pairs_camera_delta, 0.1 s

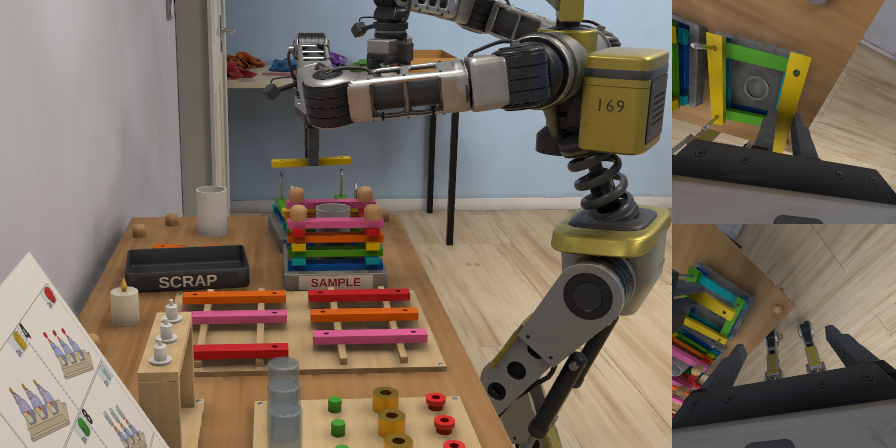R 107 -254 1836, -1 96 28, 50 -24 83, 110. L -48 -130 1775, -1 96 28, -21 -27 94, 21. Base. Camera 509, 1 -96 -28

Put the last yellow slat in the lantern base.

R: position x=+0 y=+0 z=+0 | L: position x=+0 y=+4 z=+1 rotation rx=+0.1 ry=+0.2 rz=+0.0 grip=-21
